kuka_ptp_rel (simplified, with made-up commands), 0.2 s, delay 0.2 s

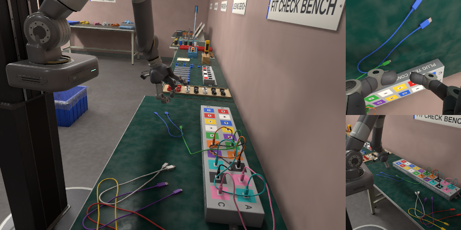R joints -13 36 36 134 81 -34 -104, 430 315 874, 40 15 -90, 19 95 24, 22, tips 0 -23 158, 30 124 158, 0 22 160, -30 125 157. Torso joints 787. Base. Camera 689 -799 1280, -20 90 -39, 97 24 6

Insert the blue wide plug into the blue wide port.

PTP_REL {A1 7.70, A2 5.86, A3 2.79, A4 -2.25, A5 -5.62, A6 9.70, A7 2.04}
GRIP(22.4)
